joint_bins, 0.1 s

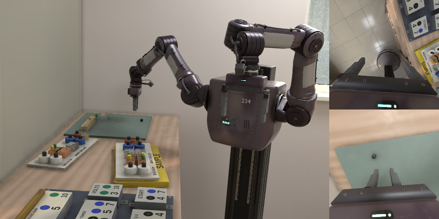R joints 18 140 -128 78 15 59 -41, -162 -709 101, 0 1 -100, 90 43 0, 32. L joints 156 5 -143 75 -84 72 130, 493 137 318, 0 0 -100, 0 -100 0, 110. Torso joints 612. Base. Camera 1520 465 560, -84 -49 -22, -51 86 5

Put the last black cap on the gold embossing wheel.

136 126 118 124 131 128 120 74 128 128 128 128 128 128 128 255 128 128 128 128
